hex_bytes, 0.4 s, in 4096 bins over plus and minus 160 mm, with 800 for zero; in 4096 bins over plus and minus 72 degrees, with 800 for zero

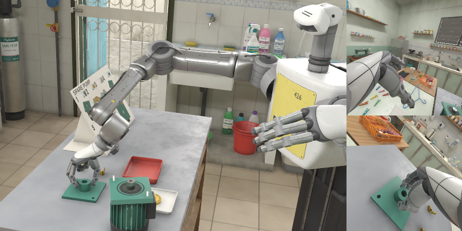R -259 781 1256, 0 100 0, -99 0 -12, 39, tips 14 22 134, 27 77 136, 7 77 136, -11 47 60. L 220 329 733, -67 62 40, 69 32 65, 104, tips 9 10 133, 25 -112 135, 7 -113 135, -11 -113 131. Base. Camera 818, 2 38 93, 100 -6 0

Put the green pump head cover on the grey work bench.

98C6CF54272187A9497A27EF7AF80A7F486F8018018738018007D98598018047FC800800800000800800800800800800800800800800800800800800800
